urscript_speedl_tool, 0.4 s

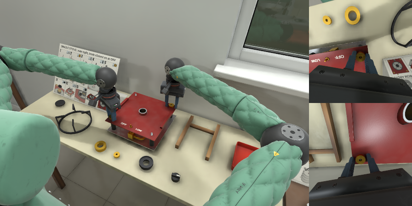R 95 630 765, 0 100 0, -96 0 27, 36. L -188 630 674, -1 100 0, -64 -1 77, 26. Base. Camera 731, 1 63 78, 100 -2 0

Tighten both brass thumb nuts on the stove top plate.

speedl(in_tool([0.001, 0.000, -0.001, -0.02, -0.01, -0.98]), a=5) # right
rq_move(212) # right
speedl(in_tool([0.002, 0.000, 0.000, 0.00, 0.00, 1.99]), a=5) # left
rq_move(217) # left
set_base([0.000, 0.000, 0.000])
